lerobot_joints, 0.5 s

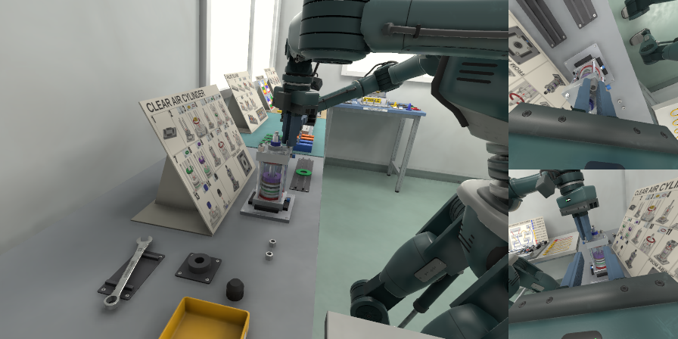R joints 39 70 -66 85 -6 70 -117, 424 -256 966, 12 99 -1, 99 -12 0, 34. L joints 89 -1 -94 82 -91 86 -52, 418 -91 954, 1 0 -100, -71 71 -1, 12. Torso joints 415. Base. Camera 376 608 1143, 16 -92 -37, -98 -20 7
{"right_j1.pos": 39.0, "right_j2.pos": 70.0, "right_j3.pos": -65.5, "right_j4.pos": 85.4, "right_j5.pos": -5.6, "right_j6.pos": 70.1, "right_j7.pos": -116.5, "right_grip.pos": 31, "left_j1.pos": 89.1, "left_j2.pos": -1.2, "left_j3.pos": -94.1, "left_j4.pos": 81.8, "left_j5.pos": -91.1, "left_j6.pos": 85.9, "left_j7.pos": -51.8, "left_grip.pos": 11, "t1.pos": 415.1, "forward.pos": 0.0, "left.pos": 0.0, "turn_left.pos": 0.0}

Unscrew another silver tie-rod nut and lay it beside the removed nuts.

{"right_j1.pos": 39.0, "right_j2.pos": 70.0, "right_j3.pos": -65.5, "right_j4.pos": 85.4, "right_j5.pos": -5.6, "right_j6.pos": 70.1, "right_j7.pos": -116.5, "right_grip.pos": 31, "left_j1.pos": 88.7, "left_j2.pos": -1.0, "left_j3.pos": -93.6, "left_j4.pos": 82.1, "left_j5.pos": -91.5, "left_j6.pos": 86.1, "left_j7.pos": 14.0, "left_grip.pos": 0, "t1.pos": 415.1, "forward.pos": 0.0, "left.pos": 0.0, "turn_left.pos": 0.0}
